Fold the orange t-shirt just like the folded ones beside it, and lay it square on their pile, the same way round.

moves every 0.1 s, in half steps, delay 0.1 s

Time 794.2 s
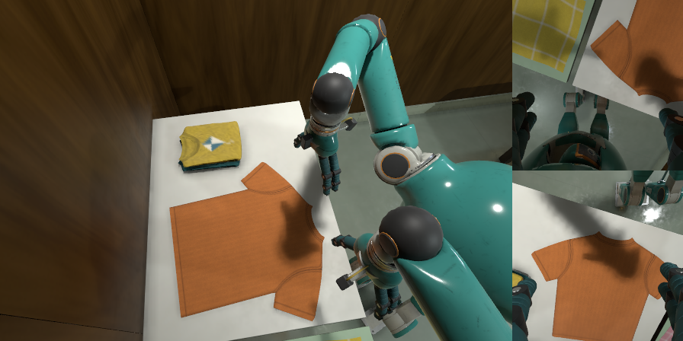C559 R530649346500600500547500412126t500425646i512574647m488574647e560608411 L545647280499600501453499588126t500575645i512426647m488426647e581604217

hold
B501500497
B502501489
B504502478
B506503467
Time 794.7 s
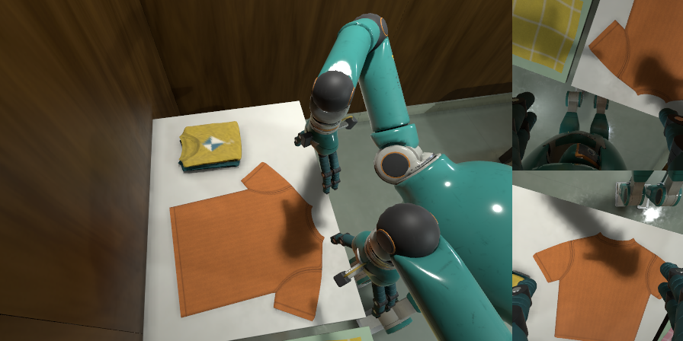C559 R530649348500600500545500411126t500425646i512574647m488574647e561608412 L544646282499600501455499589126t500575645i512426647m488426647e580604217

B508504458
B509505448
B511506441
B512507434
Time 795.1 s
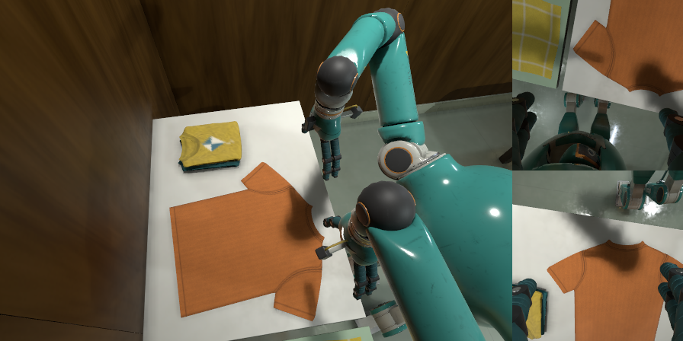C559 R534649358500600500532500405126t500425646i512574647m488574647e573608417 L539647291499600501467499595126t500575645i512426647m488426647e566604222

B514507428
B514507424
B515507423
B515507423
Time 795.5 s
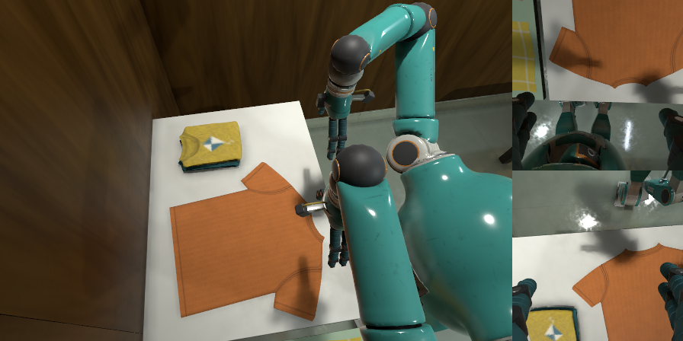C559 R543649374500600500510500401126t500425646i512574647m488574647e593608423 L533647307499600501489499599126t500575645i512426647m488426647e545604233

B515507423
B514506425
B513506429
B512506435
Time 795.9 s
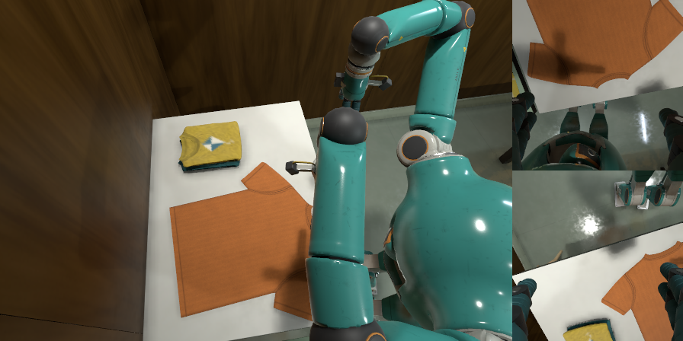C559 R557649389500600500484500401126t500425646i512574647m488574647e621608423 L530647327500600501515499599126t500575645i512426647m488426647e521604255

B511506441
B509505450
B507504459
B506503469
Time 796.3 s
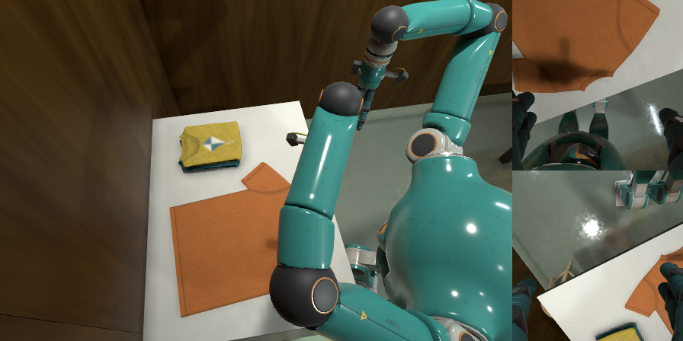C559 R566649396500600500470500405126t500425646i512574647m488574647e633608421 L531647338500600501529499596126t500575645i512426647m488426647e513604267

B504502479
B502501490
hold
hold
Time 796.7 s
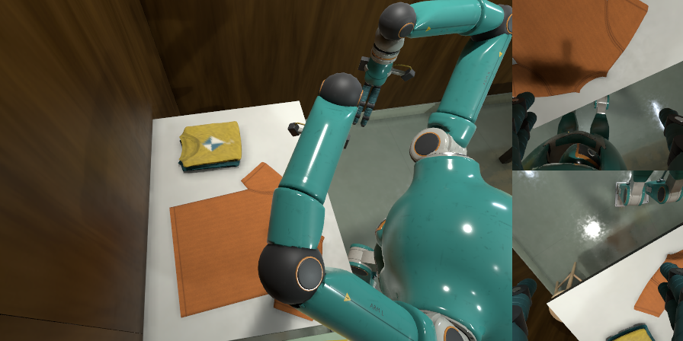C559 R570649398500600500465500406126t500425646i512574647m488574647e640608419 L532647343500600501534499594126t500575645i512426647m488426647e509604273

hold
hold
Rt500501500 L494500494500496500500t500498500i500501500m500501500
Rt500506503i500495502m500495502 L488500488500492500500t500494503i500505502m500505502
Rt500503500i500497500m500497500 L483500484500488500500t500497500i500503500m500503500
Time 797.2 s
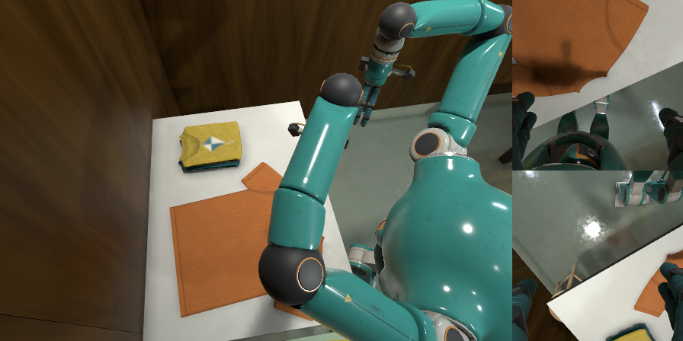C559 R570649398500600500465500406126t500426646i512574647m488574647e640608419 L531646342500600501532499595126t500574646i512427647m488427647e508605272

Rt500504500i500496500m500496500 L479500480500486500500t500496500i500504500m500504500
Rt500501498i500498499m500498499 L473502474500482500500i500503499m500503499
Rt500506499i500497499m500497499 L468502470500478500500t500496499i500503499m500503499
Rt500503499i500496499m500496499 L461502467500474500500i500504499m500504499
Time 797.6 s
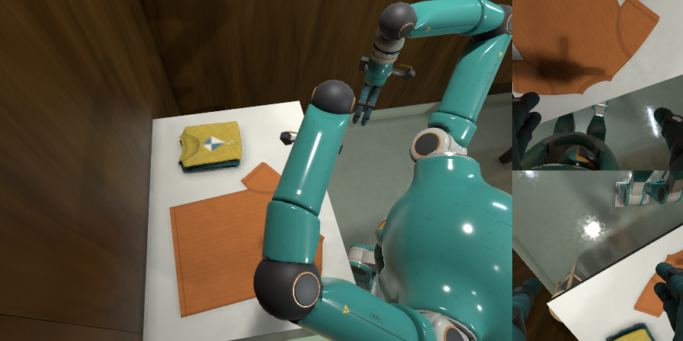C559 R570649398500600500465500406121t500430646i512569647m488569647e640608419 L526647337500600501520499598120t500569646i512432647m488432647e506605265

Rt500507500i500492500m500492500 L459504464498472501500t500493500i500504500m500504500
Rt500502500i500495500m500495500 L456504461498470501500t500497500i500505500m500505500
Rt500506500i500495500m500495500 L452506456500466500500t500494500i500505500m500505500
Rt500507500i500495500m500495500 L452508456500466500500t500494500i500505500m500505500
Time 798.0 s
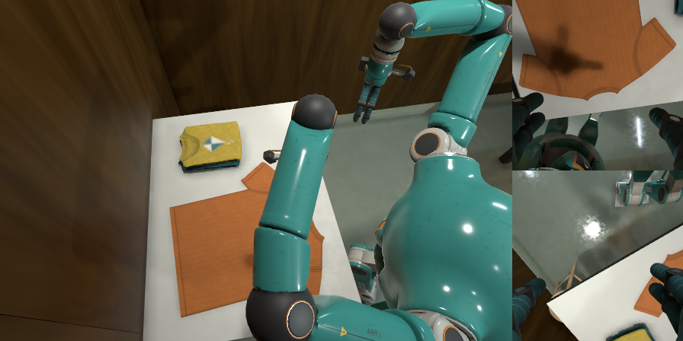C559 R570649398500600500465500406109t500436646i512562647m488562647e640608419 L518647330499600501501499600110t500564646i512436647m488436647e504606258

Rt500505500 L451508457500466500500i500505500m500505500e497502453
Rt500506500i500495500m500495500 L452510459499466498500t500494499i500505500m500505500
Ri500495500m500495500 L454510458500466500500t500493499i500505500m500505500
Rt500506500i500495500m500495500 L452512459498466501500i500505500m500505500
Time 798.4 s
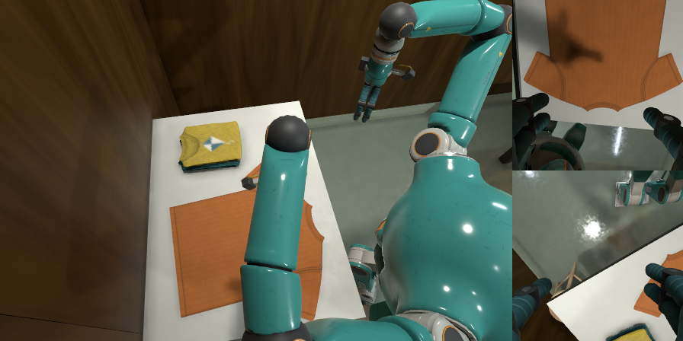C559 R570649398500600500465500406096t500443646i512557647m488557647e640608419 L506650319500600501472499596096t500556646i512443646m488443646e503608245

Ri500495500m500495500 L452512459498466501500t500493500i500505500m500505500
Rt500506500i500495500m500495500 L453514461500466500500i500505500m500505500
Ri500495500m500495500 L455516460500466500500t500497500i500505500m500505500
Rt500506500i500495500m500495500 L453516461498464501500t500496500i500505500m500505500
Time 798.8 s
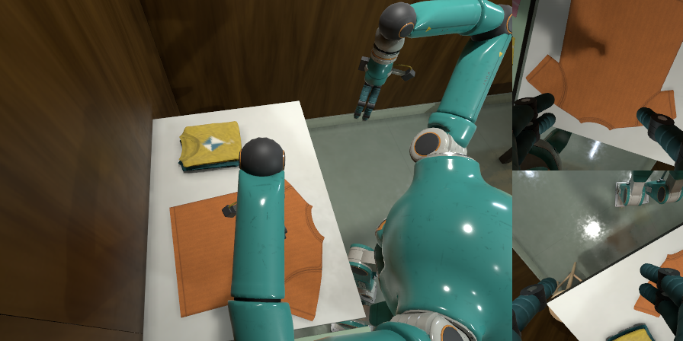C559 R570649398500600500465500406086t500448646i512552647m488552647e640608419 L497652311500600501451499587085t500550645i512448646m488448646e502610238

Rt500507500i500495500m500495500 L453516461498464501500i500506500m500506500
Rt500506500i500495500m500495500 L454516462500466500500t500494500i500505500m500505500
Rt500507500i500495500m500495500 L454518462500466500500t500496500i500505500m500505500e504508472
Ri500495500m500495500 L454518462500466500500t500494500i500505500m500505500e505506474
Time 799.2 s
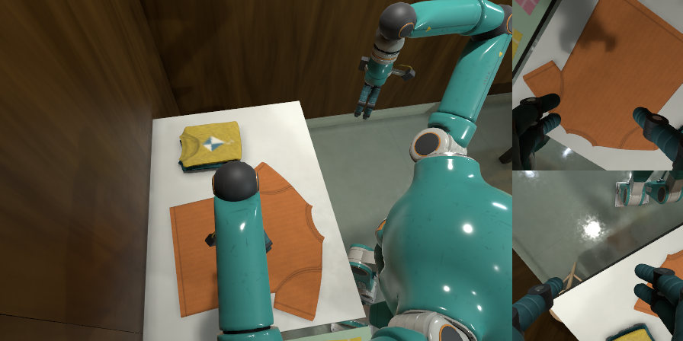C559 R570649398500600500465500406074t500455646i512546647m488546647e640608419 L487656302500600500429500571075t500546645i512454646m488454646e502613231

Rt500506500i500495500m500495500 L456518461498466501500t500493500i500505500m500505500
Ri500495500m500495500 L455520464498466501500t500496500i500505500m500505500
Rt500505500i500495500m500495500 L455522464500466500500t500496500i500505500m500505500
Rt500505500i500495500m500495500 L456528466500466500500t500495500i500505500m500505500
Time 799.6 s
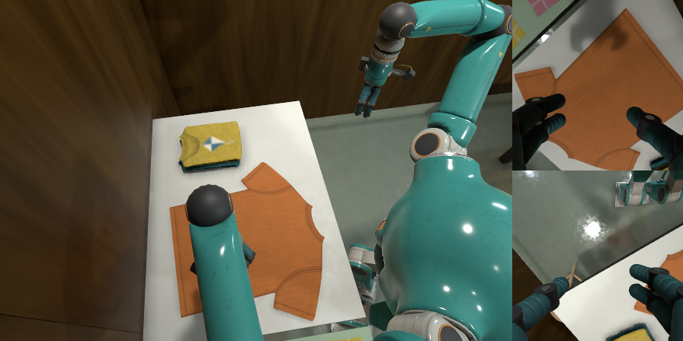C559 R570649398500600500465500406062t500462646i512541647m488541647e640608419 L477660294500600500413500550063t500539645i512459646m488459646e503615226

Rt500505500i500491500m500491500 L455534464500466500500i500509500m500509500
Rt500505500i500495500m500495500 L456540466498466501500t500495500i500505500m500505500
Rt500505500i500495500m500495500 L458546465499466503500t500495500i500505500m500505500
Ri500495500m500495500 L457552468501466502500t500495500i500505500m500505500
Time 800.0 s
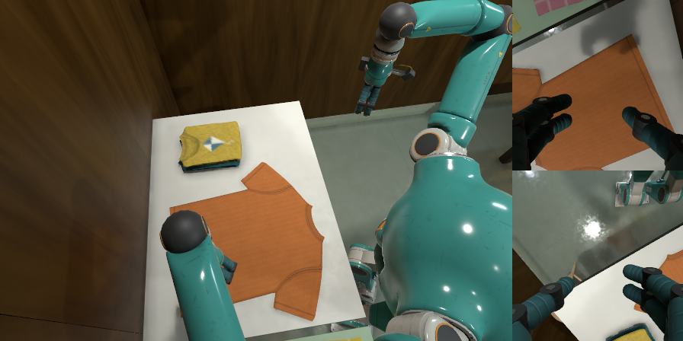C559 R570649398500600500465500406048t500468646i512533647m488533647e640608419 L466669285500600500403500522050t500534645i512466646m488466646e502620221

Ri500495500m500495500 L459556467500466500500t500496500
Rt500506498i500496499m500496499 L460556468500468500500t500498500i500501500m500501500
Rt500512496i500492498m500492498 L463556473500470500500t500492498i500506499m500506499e498516492
Rt500500499i500499500m500499500 L467552476498474501500t500499500i500502500m500502500e496512498
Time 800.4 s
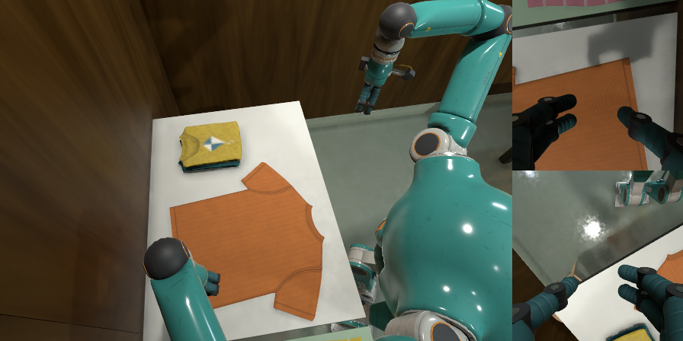C559 R570649398500600500465500406041t500471646i512529647m488529647e640608419 L458679279501600500400501500042t500530645i512470646m488470646e501624219

Rt500496501 L473544479499478503500t500495499i500505499m500505499
L478538483501480502500t500503501i500500501m500500501
L482532485500482500500
L485524490500488500500
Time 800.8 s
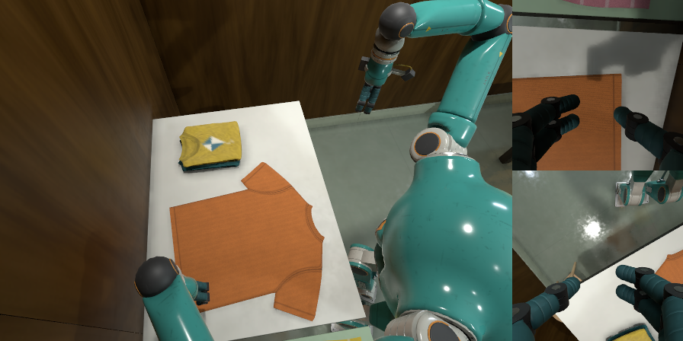C559 R570649398500600500465500406038t500472645i512527646m488527646e640608419 L451689274500600500402500482035t500526645i512474646m488474646e500627218

L489518493500492500500
L494510494
hold
L500500500
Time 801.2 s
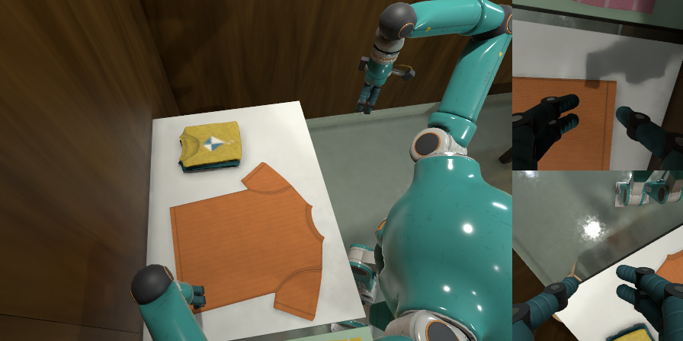C559 R570649398500600500465500406039t500471645i512528646m488528646e640608419 L449693272500600500403500475039t500528645i512472647m488472647e500629218

hold
hold
R496502500498498501500
R491502501495496503500
R488504503491494505500
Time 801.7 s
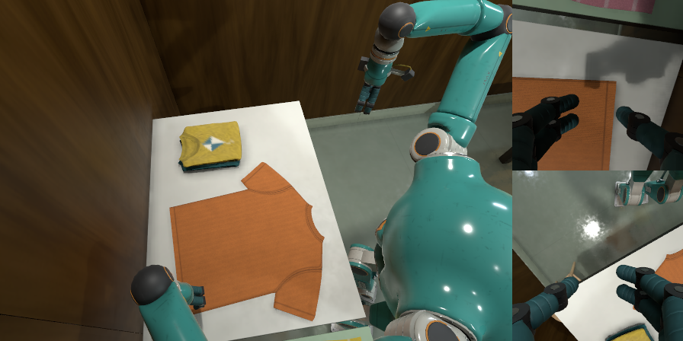C559 R570649398499600499466499406039t500471645i512528646m488528646e640608419 L449693272500600500403500476039t500528645i512472647m488472647e500629218

R484504505490492506500
R480504505490490506500
R474506504489488509500
R471508502486488508500
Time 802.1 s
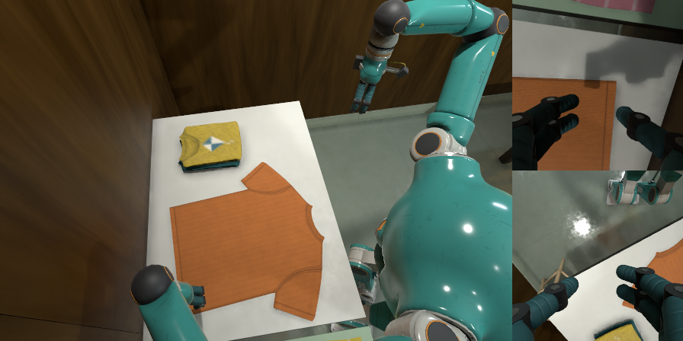C559 R565650399494599490474489404039t500471645i512528646m488528646e637613424 L449693272500600500403500476039t500528645i512472647m488472647e500629218

R468508501485486509500
R462510499484482512500
R456512496482480513500
R453512491481480511500e445566548
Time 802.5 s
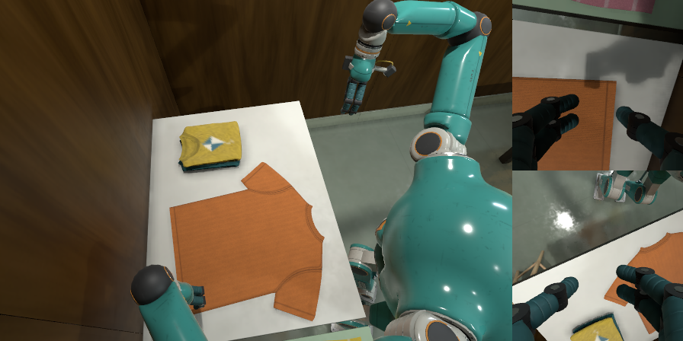C559 R558652398489597479486477404039t500471645i512528646m488528646e634618428 L449693272500600500403500476039t500528645i512472647m488472647e500629218

R451512488483480510500e412604560
R446514484484476512500e400612551
R443514476486474511500
R444512469486476511500
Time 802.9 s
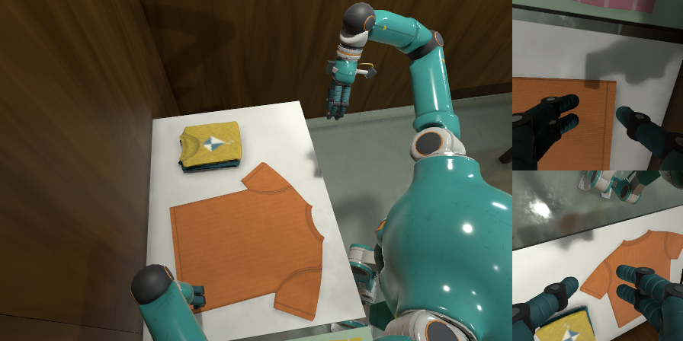C559 R546655395486592464505464407039t500471645i512528646m488528646e617637439 L449693272500600500403500476039t500528645i512472647m488472647e500629218

R445512463487476510500
R445512459489474509500
R446512453489474509500
R447510448491474508500
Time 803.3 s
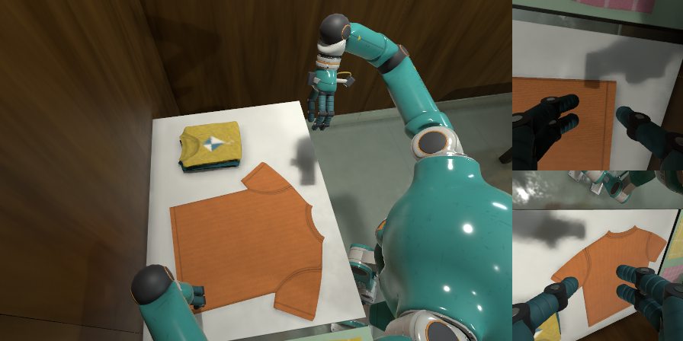C559 R533658385489587452528456415039t500471645i512528646m488528646e594651439 L449693272500600500403500476039t500528645i512472647m488472647e500629218

R450508444492472510500
R451508438494472509500
R452510433495472508500
R455510426496472509500
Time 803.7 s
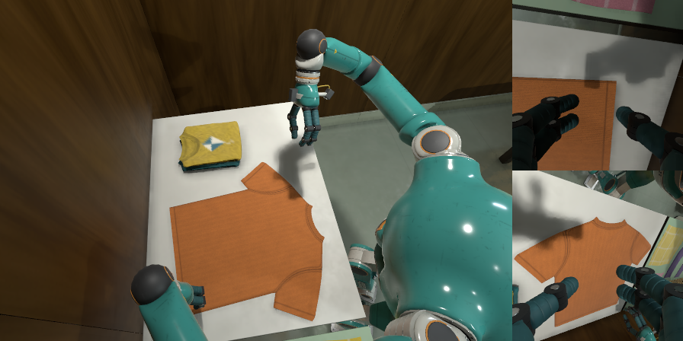C559 R523659373494584446545454424039t500471645i512528646m488528646e580656435 L449693272500600500403500476039t500528645i512472647m488472647e500629218

R459508424496472509500
R466508420498472508500
R467508415501472509500e434488453
R472508412502472508500e437484450
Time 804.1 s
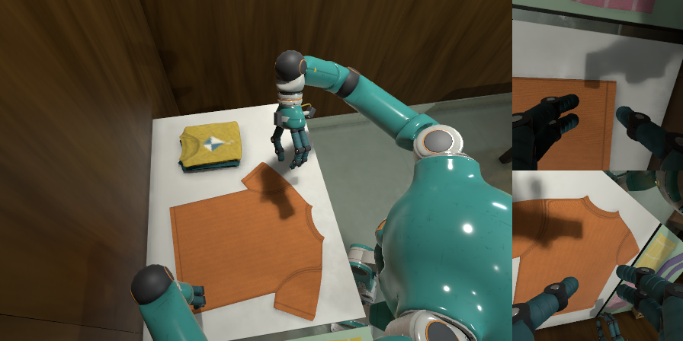C559 R514662353502583445566457438039t500471645i512528646m488528646e560657423 L449694272500600500403500476039t500528645i512472647m488472647e500629218

R477508411505470509500e437490442
R482512408505470509500
R486512408506470510500
R492514406508470509500
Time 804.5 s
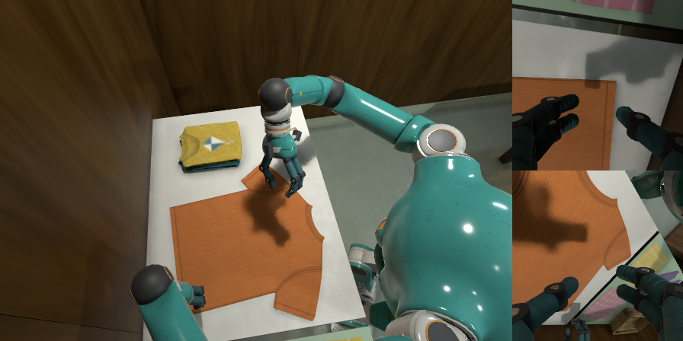C559 R510664333510586450581464453039t500471645i512528646m488528646e546655409 L449693272500600500403500476039t500528645i512472647m488472647e500629218

R498514403509470511500
R501518406509470511500
R507520407511470510500
R511522409513470511500
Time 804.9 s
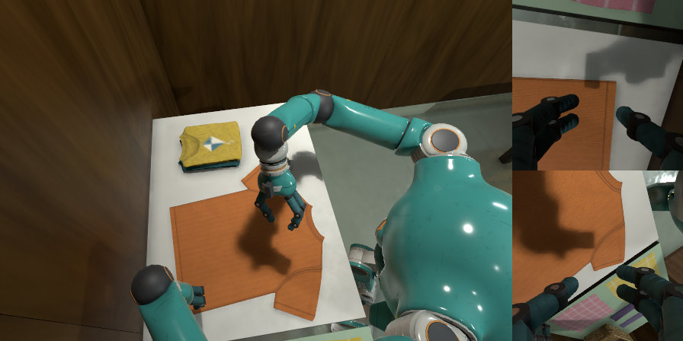C559 R510667315514590458591472469039t500471645i512528646m488528646e538653396 L449693272500600500403500476039t500528645i512472647m488472647e500629218

R514524412514470512500
R518528414514470512500
R522530417515470514500e485468425
R523532423515472514500e489466425
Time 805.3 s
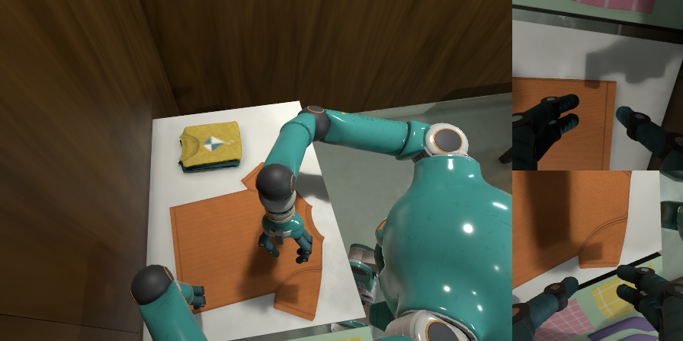C559 R513673296514595472598482489039t500471645i512528646m488528646e531650378 L449693272500600500403500476039t500528645i512472647m488472647e500629218

R523532430515474514500
R524534439514474512500
R522532447514476512500
R521528457513480511500
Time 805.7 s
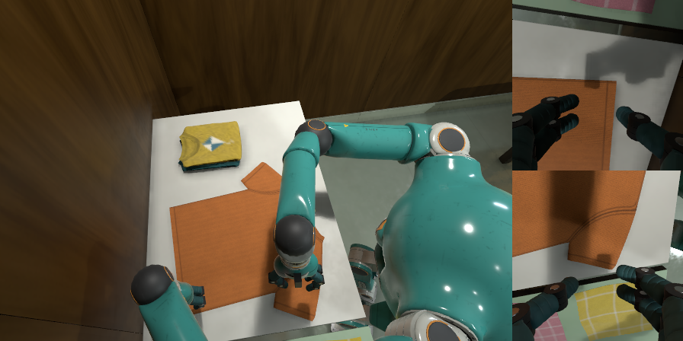C559 R519682280508599488599494510039t500471645i512528646m488528646e530644358 L449694272500600500403500476039t500528645i512472647m488472647e500629218

R518526464512482509500
R515522470510484508500
R512520477509488506500
R510516482506490506500
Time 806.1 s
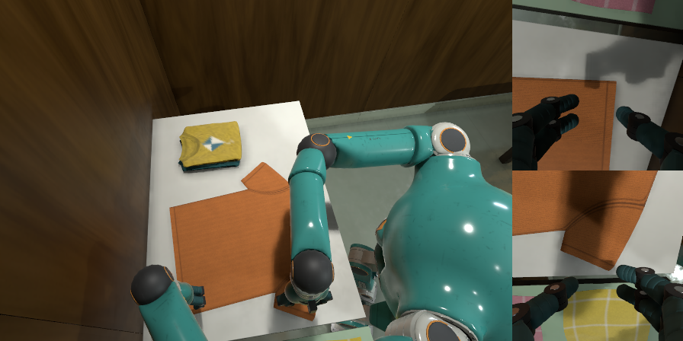C559 R522687274503600497598498521039t500471645i512528646m488528646e531643348 L449693272500600500403500476039t500528645i512472647m488472647e500629218

R508514486506492506500
R505508492
hold
hold
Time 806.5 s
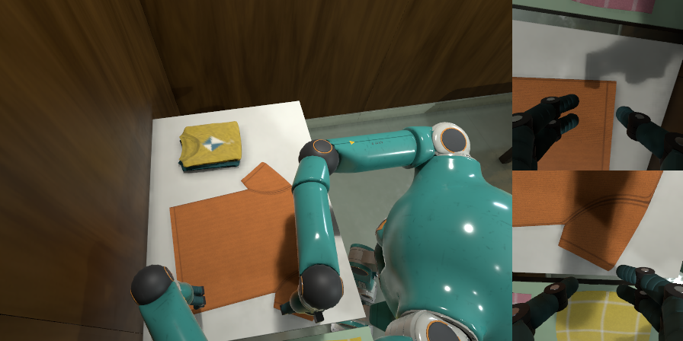C559 R523689272500600500597500525039t500471645i512528646m488528646e531643345 L449693272500600500403500476039t500528645i512472647m488472647e500629218

hold
R500504500 L500504500
R500510500 L500508500
R501516502 L501514502
R501522502 L501518502
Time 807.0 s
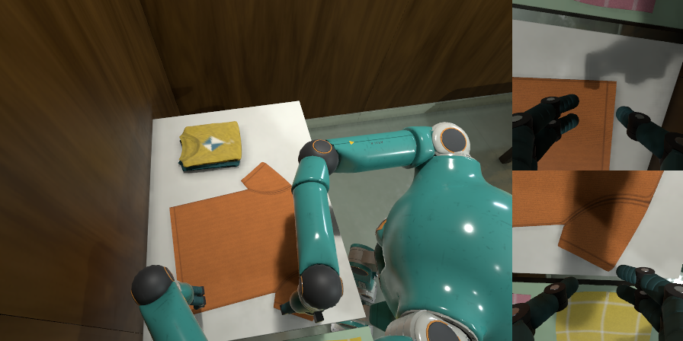C559 R523690272500600500597500524039t500471645i512528646m488528646e531643345 L449694272500600500403500476039t500528645i512472647m488472647e499629218

R501528502 L500520500
R501530502 L502524499
R502534503 L503528501
R504538502 L503530501
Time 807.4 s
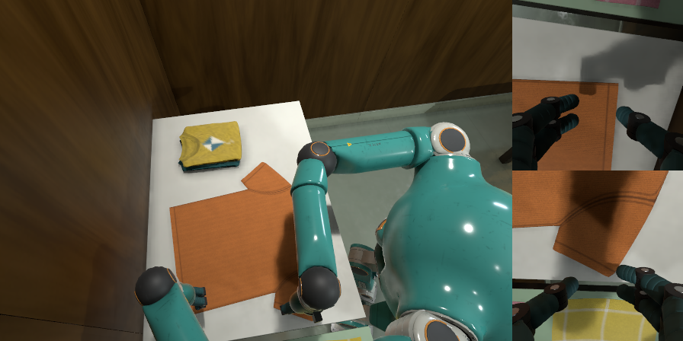C559 R523695272500600500597500524039t500471645i512528646m488528646e531647346 L449699273500600500403500476039t500528645i512472647m488472647e499631218

R501540502 L501532502
R501540502 L500530500
R501538502 L502530499
R501534502 L503526501
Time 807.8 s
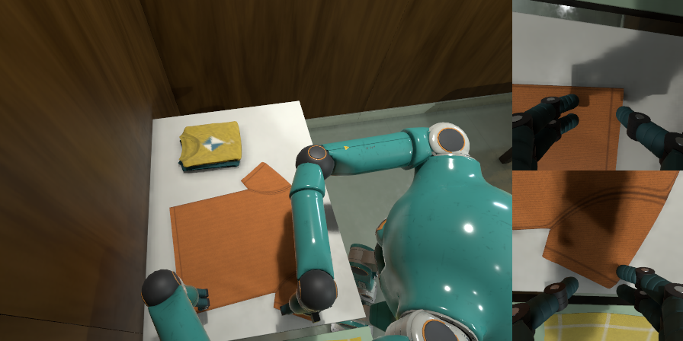C559 R524704273500600500597500524039t500471645i512528646m488528646e530651347 L449706273500600500403500476039t500528645i512472647m488472647e498633219

R504528502 L503522501
R503522501 L500518500
R501518502 L500514500
R499514503 L500510500
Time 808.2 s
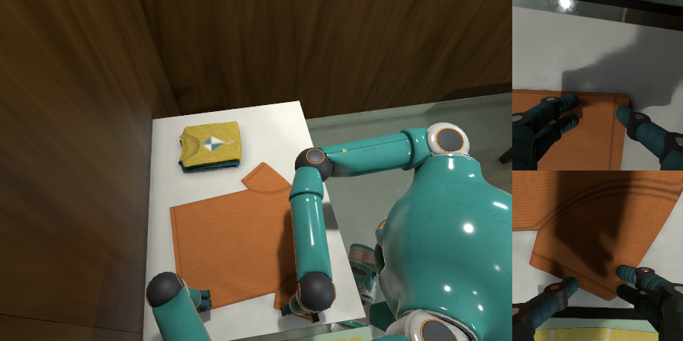C559 R524710273500600500597500525039t500471645i512528646m488528646e530655348 L450711273500600500403500476039t500528645i512472647m488472647e498635219

L500506500
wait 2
Rt500503500i500498500m500498500 L501504502t500498499i500503499m500503499
R499504503t500511497i500492498m500492498 Lt500493498i500507498m500507498
Rt500519494i500485496m500485496 L501504502t500485496i500513497m500512497
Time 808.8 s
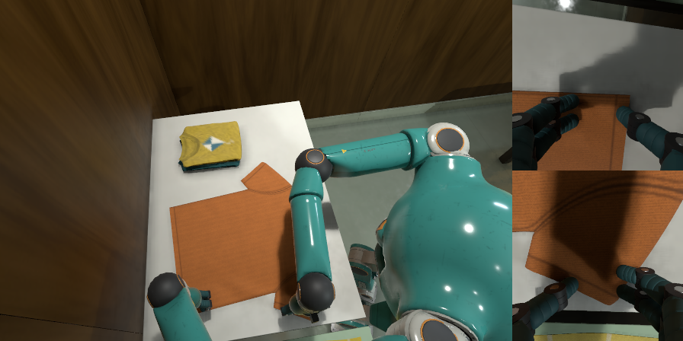C559 R524712274500600500597500525039t500471645i512527646m488527646e530656348 L450711273500600500403500476038t500528645i512473647m488473647e498636219

R499504503t500524491i500481494m500481494 L503504501t500478492i500518495m500517495
Rt500519493i500484496m500484496 L503502501t500479492i500517495m500517495
R498500501t500512496i500489497m500489497 L503500501t500484494i500514496m500514496
R499500503t500503501i500495500m500495500 Lt500494500i500507499m500508499
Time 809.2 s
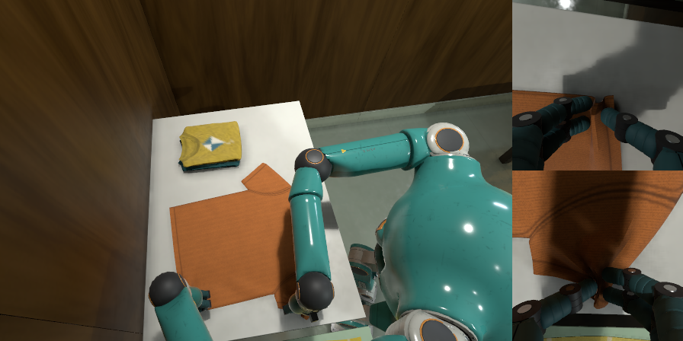C559 R524712274500600500597500524000t500494638i512510642m488510642e530656348 L450712273500600500403500476000t500506638i512491642m488490642e498636219

Rt500500502i500498501m500498501 L501498502t500500503i500502501m500503501
R499500503t500497504i500500502m500500502 L502500503t500503503i500500501m500501501
Rt500497503 Lt500503503i500499501m500500501
Rt500496503i500501502m500501502 L503500501t500504502i500498501m500498501
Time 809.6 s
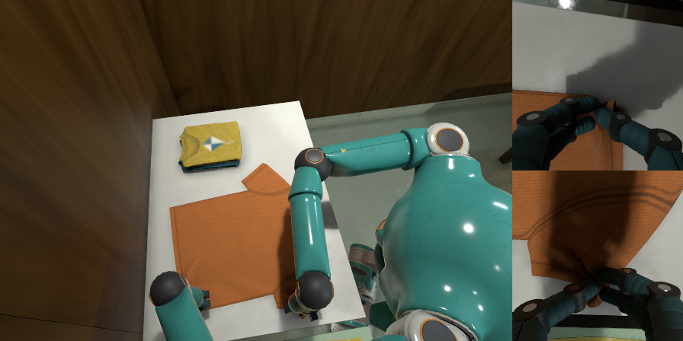C559 R524712275500600500597500524000t500493640i512509643m488509643e530656349 L451712274500600500403500476000t500507641i512492643m488491643e498636219

R499500503 L503500501t500508504i500494503m500494503
Rm500501501 L504500502m500495503
Rt500500501i500499501m500499500 Lt500502503i500499502m500499502
R499502503t500508497i500494498m500493497 L503502501500498500500t500498501i500503501m500502501
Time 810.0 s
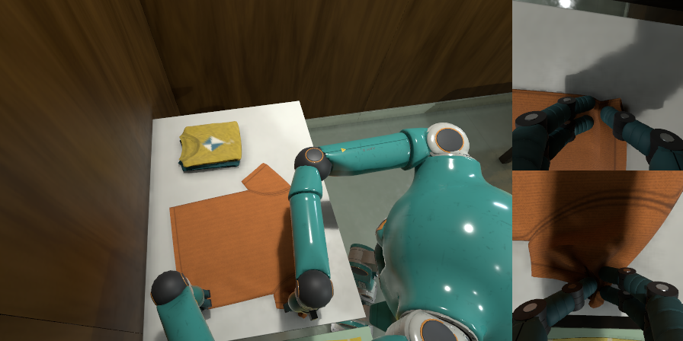C559 R524712275500600500597500524002t500490643i512510645m488510645e530656349 L452712274500600500403500476007t500513644i512488646m488488645e498635219

Rt500516493i500488495m500487495 L503502501t500497501m500503501
R499502503t500518491i500486494m500485494 Lt500496500i500504500m500504500
Ri500486494 L503504501t500496500i500505500m500504500
R499500503 L503504501t500496500i500505500m500505500
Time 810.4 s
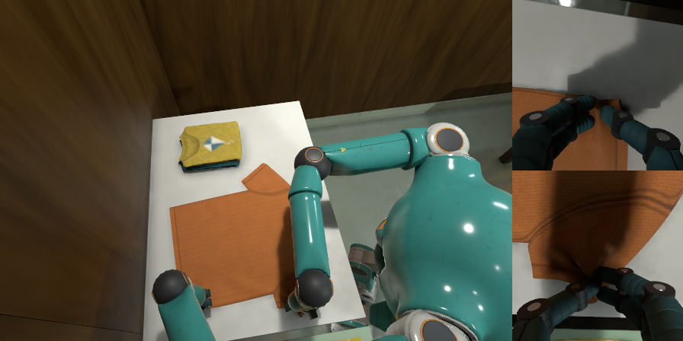C559 R524712275500600500597500525000t500495642i512507644m488505644e530656350 L452711274500600500403500475003t500511645i512491647m488490646e498635218

Rt500516491i500486494m500488494 L501504502t500496500i500505500
R498502501 Lt500496500i500505500m500505500
Lt500495500i500506500m500505500
Lt500500499m500506500
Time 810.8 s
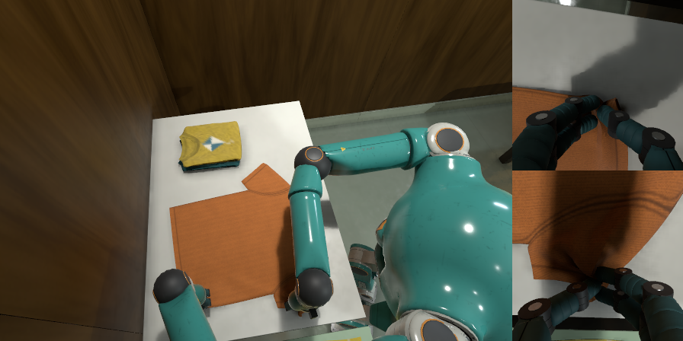C559 R524712276500600500597500525000t500495642i512506644m488504644e530656350 L452711275500600500403500475000t500508646i512494647m488493647e498635218

Lt500494498i500506498m500505498
Lt500484492i500513493m500512494
Lt500475487i500519490m500518490
Lt500473484i500521488m500520489
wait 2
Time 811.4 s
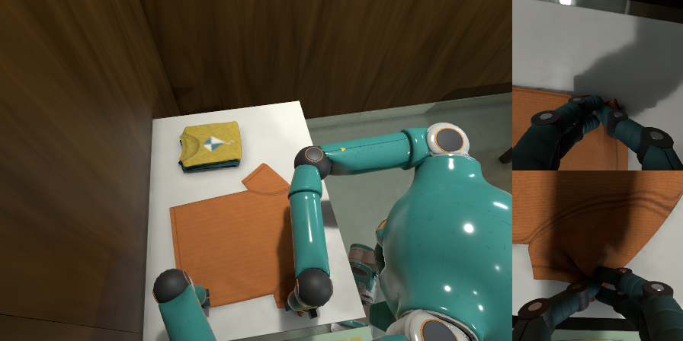C559 R524712276500600500597500525000t500495642i512506644m488504644e530656350 L452711275500600500403500475000t500507646i512497647m488495647e498635219

Lt500475485
R500500500 L502504499
R498492501 L502498499
R498484501 L500492500
R499478503t500515491i500486493m500492496 L499486503
R499474505i500485493 L499482503
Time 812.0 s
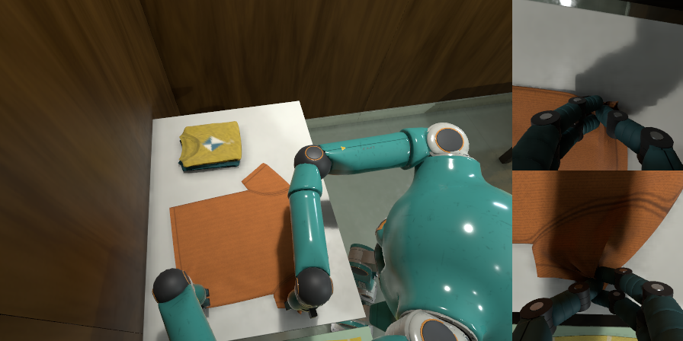C559 R524710276500600500597500525000t500497642i512506645m488498641e530655350 L452710275500600500403500475000t500507646i512497647m488496647e498635218

R497472507 L499482505
R498470508 L497482507
R499472510 L498484508
R497476511 L498484508
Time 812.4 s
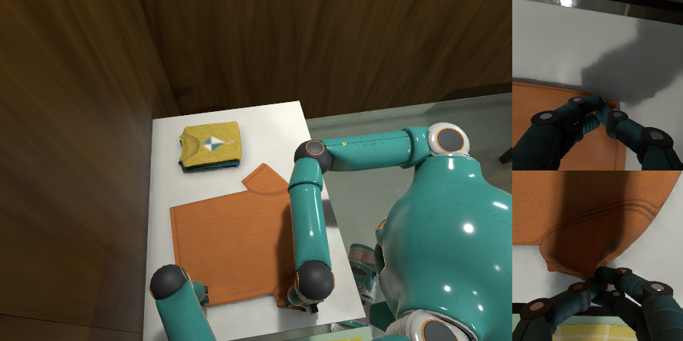C559 R523704278500600500597500524000t500497642i512506645m488498641e530652352 L452706276500600500403500475000t500507646i512497647m488496647e498634219

R497486507
hold
hold
L500500500
hold
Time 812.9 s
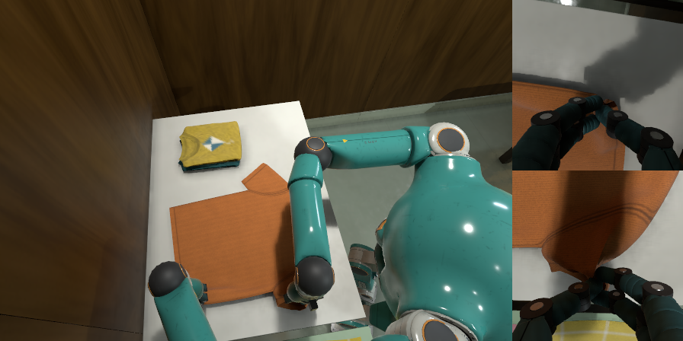C559 R523701279500600500597500524000t500497642i512506645m488498641e530650353 L452704277500600500403500475000t500507646i512497647m488496647e498633220

hold
R499494503 L499498503498500501500
R498488508497498499500 L499496505496500500500e498488515
R495480515495498499500 L496492509495500499500e497490518
R495476522493500497500 L496490512493500500500
R492470529492502498500 L495490515490500499500
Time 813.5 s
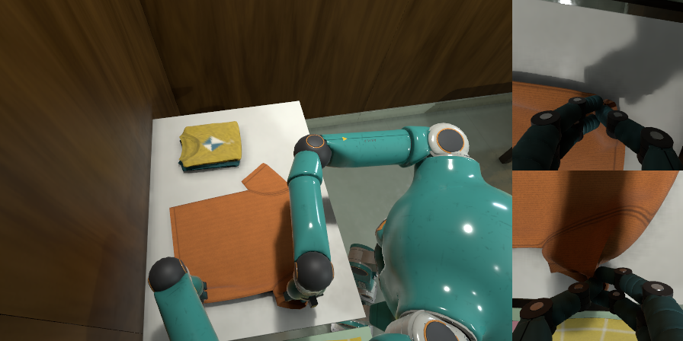C559 R522699280501600498597500525000t500497642i512506645m488498641e529650355 L452703278500600498403500475000t500507646i512497647m488496647e497632222

R491468536490500499500 L495488519488500500500
R489468544489500497500 L495488522488500500500
R489470547491500496500 L495490522488500500500
R487474548491500496500 L493492523487500498500
